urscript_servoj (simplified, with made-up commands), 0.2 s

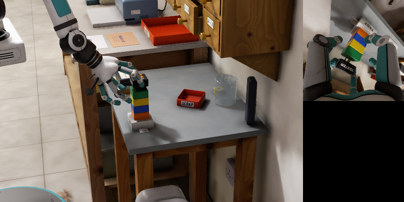R joints 56 27 129 108 28 139, 447 -363 139, 65 -15 -75, 39 91 16, 97, tips 0 -56 147, 53 -17 147, 33 46 147, -33 46 147, -54 -17 147. Torso joints 723. Base. Camera -78 -1810 872, 35 82 -45, 92 -40 -3
servoj([0.9691, 0.4738, 2.2523, 1.8874, 0.4966, 2.4276])
rq_move(99)
set_thumb([0.000, -0.056, 0.147])
set_index([0.053, -0.017, 0.147])
set_middle([0.033, 0.046, 0.147])
set_ring([-0.033, 0.046, 0.147])
set_little([-0.054, -0.017, 0.147])
set_torso([0.723])
set_base([0.000, 0.000, 0.0000])

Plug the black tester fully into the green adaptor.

servoj([0.9715, 0.4757, 2.2536, 1.8908, 0.4985, 2.4206])
rq_move(103)
set_thumb([0.000, -0.057, 0.146])
set_ring([-0.033, 0.040, 0.146])
set_little([-0.051, -0.013, 0.147])
